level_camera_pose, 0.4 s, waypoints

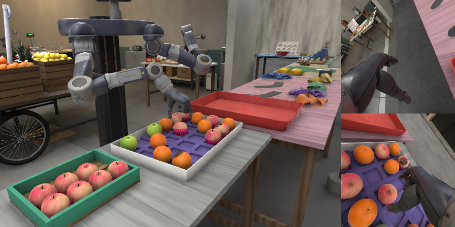R 40 357 1041, 0 100 0, 100 0 -10, 54, tips 15 0 125, 15 94 125, 6 44 74, -10 40 66, -22 39 59. L 155 188 1732, 0 100 -1, -32 -1 -95, 96, tips 15 12 123, 21 -106 124, 4 -106 125, -13 -107 122, -28 -104 102. Base. Camera 1257, 0 31 95, 100 1 0
R510589510500600500600500490054t500500500i500500500m500500500r500500500l500500500 L539547683500600499468499405096t500500500i500500500m500500500r500500500l500500500 B500500500

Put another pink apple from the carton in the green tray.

R510589510500600500600500490055 B501500499
